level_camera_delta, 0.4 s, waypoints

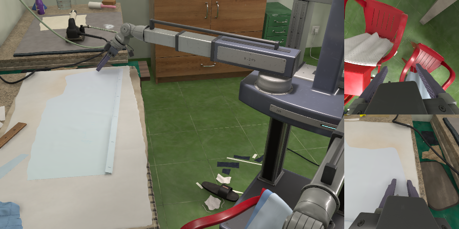R -357 711 1577, -65 76 -5, -7 0 100, 30. L 243 768 435, 0 100 0, -81 0 58, 80. Camera 1537, 0 53 85, 100 0 0

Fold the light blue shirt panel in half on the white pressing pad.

R499507508501500495500 L500500500
